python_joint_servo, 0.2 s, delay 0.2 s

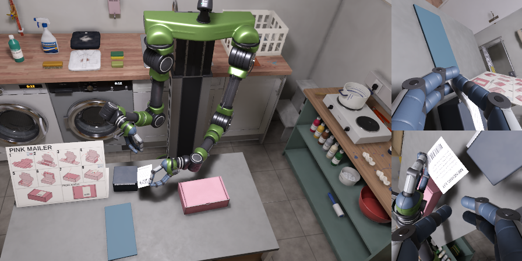R joints 57 -1 133 86 -106 128, 392 -352 205, 45 39 -80, -56 -58 -59, 13, tips 0 -16 146, 12 14 147, -12 15 146. L joints -37 19 77 99 -48 53, 553 -304 140, 44 -81 -38, -39 -55 74, 0, tips 0 3 145, 12 -5 146, -12 -6 146. Torso joints 628. Base. Camera 1407 -377 1354, -68 20 -70, 19 98 9
right.servo_j([0.988, -0.025, 2.323, 1.509, -1.858, 2.228])
right.gripper.move(0.013)
right.move_thumb(0.000, -0.016, 0.146)
right.move_index(0.012, 0.014, 0.147)
right.move_middle(-0.012, 0.015, 0.146)
left.servo_j([-0.648, 0.331, 1.337, 1.730, -0.830, 0.928])
left.gripper.move(0.000)
left.move_thumb(0.000, 0.003, 0.145)
left.move_index(0.012, -0.005, 0.146)
left.move_middle(-0.012, -0.006, 0.146)
torso.move(0.628)
base.move(0.000, 0.000, 0.000)

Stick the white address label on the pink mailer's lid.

right.servo_j([0.885, -0.017, 2.313, 1.472, -1.841, 2.228])
right.move_thumb(0.000, -0.015, 0.146)
right.move_index(0.012, 0.015, 0.147)
right.move_middle(-0.012, 0.015, 0.147)
left.servo_j([-0.438, 0.207, 1.490, 1.713, -0.999, 0.942])
left.move_thumb(0.000, -0.005, 0.140)
left.move_index(0.012, 0.001, 0.143)
left.move_middle(-0.012, 0.000, 0.144)
